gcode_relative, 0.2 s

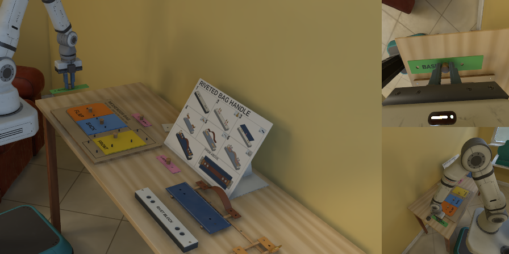R 426 119 77, 1 1 -100, 99 -15 1, 17. Camera -551 -1620 955, 63 61 -47, 73 -68 9

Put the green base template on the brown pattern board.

G91 G1 X-4.3 Y-45.4 Z4.1 A0.0 B0.0 C0.0 S0.0
